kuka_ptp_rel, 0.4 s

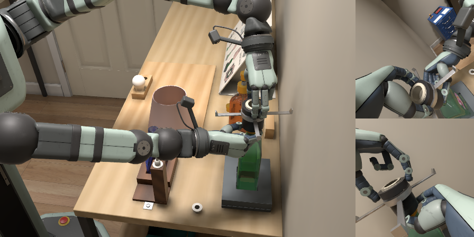R joints 89 -17 47 45 -8 24 30, 662 244 987, 25 95 -20, 97 -26 -1, 14, tips 13 21 104, 13 58 105, 5 38 53, -8 36 47. L joints 118 22 13 44 -26 -58 -48, 663 246 1051, 1 0 -100, -55 83 -1, 50, tips 11 -6 105, 20 -69 105, 5 -69 106, -8 -35 47. Torso joints 726. Base. Camera 829 -372 1545, -38 67 -64, 89 46 -5

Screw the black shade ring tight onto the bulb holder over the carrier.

R: PTP_REL {A1 -0.17, A2 -0.10, A3 -0.03, A4 -0.43, A5 0.00, A6 -0.28, A7 0.02}
R: GRIP(0.1)
L: PTP_REL {A1 15.48, A2 -8.80, A3 -8.17, A4 27.42, A5 22.57, A6 30.35, A7 25.92}
L: GRIP(66.3)
L: SET_thumb({thumb_x 0.8, thumb_y 7.9, thumb_z -0.1})
L: SET_index({index_x 0.2, index_y -10.2, index_z 0.1})
L: SET_middle({middle_x 0.2, middle_y -11.0, middle_z -0.3})
L: SET_ring({ring_x 0.0, ring_y 1.4, ring_z 4.2})
